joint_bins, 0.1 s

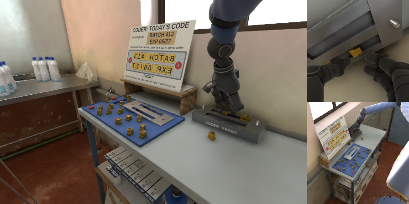R joints 103 51 -115 102 -55 -17 75, 902 -353 73, 48 1 -88, 40 89 23, 27, tips 0 -26 177, 15 24 178, -15 24 178. Torso joints 638. Base. Camera 312 -606 320, 58 73 -36, 78 -63 -2

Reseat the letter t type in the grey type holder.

129 126 127 123 126 138 111 47 128 128 128 128 128 128 128 128 128 128 128 128 128
